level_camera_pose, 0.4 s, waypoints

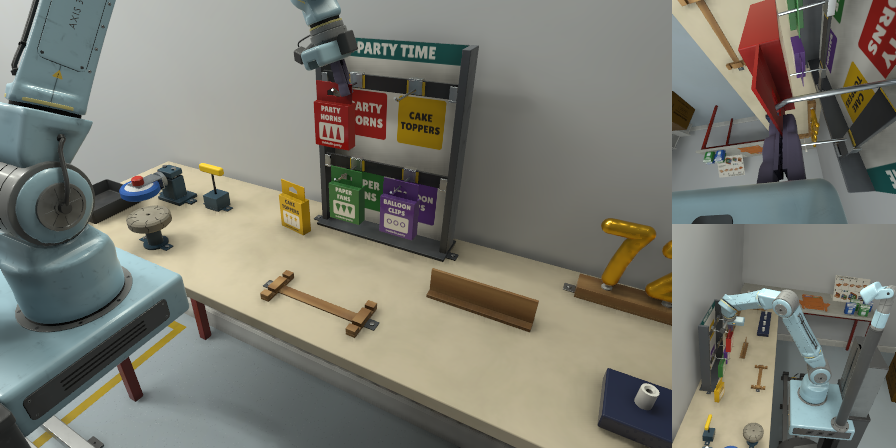R 13 219 861, 29 94 -18, 51 0 86, 1. Camera 598, -1 52 86, 100 3 0
R503555465529594482551500586001

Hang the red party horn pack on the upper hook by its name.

R508556473530594483551500586000
